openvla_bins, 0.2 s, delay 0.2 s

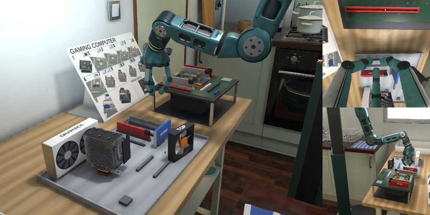R -20 -62 1001, 0 92 40, 47 35 -81, 21, tips 0 -19 153, 16 9 152, -16 9 153. Base. Camera 488, 0 -91 -41

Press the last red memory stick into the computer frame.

107 149 107 130 126 128 36 128 128 128 128 128 128 128 128 128 128 128 128
